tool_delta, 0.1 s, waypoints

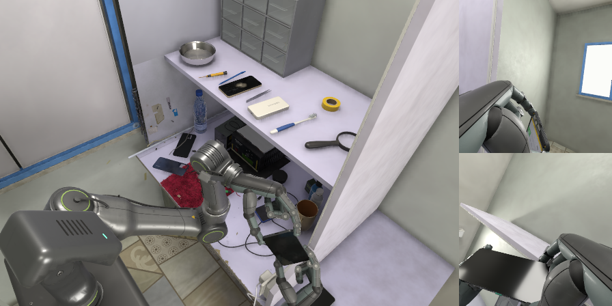R 191 760 373, -24 -47 85, 90 -43 2, 33, tips 18 20 147, 19 89 148, 8 53 81, -12 48 72, -25 48 65. L 132 644 364, 32 59 -74, -89 45 -3, 45, tips 18 -14 148, 18 -98 149, 8 -54 74, -12 -51 67, -26 -50 61. Camera 1131, 2 72 69, 100 -3 0

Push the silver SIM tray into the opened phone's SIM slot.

R501500499501500500488t501509500i500494500m500500497r500501496l500500496 L500500500499500500484t503457489i504545489m500501501r500500500l501501501
